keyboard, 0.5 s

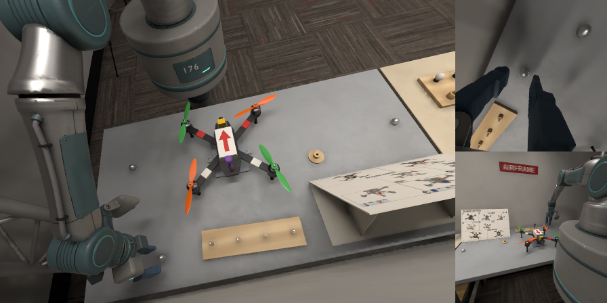R -293 616 14, 0 100 0, -43 0 90, 41. Base. Camera 684, -11 89 45, 99 12 0

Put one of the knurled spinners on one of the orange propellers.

> a2 f20 s1 i1 q1
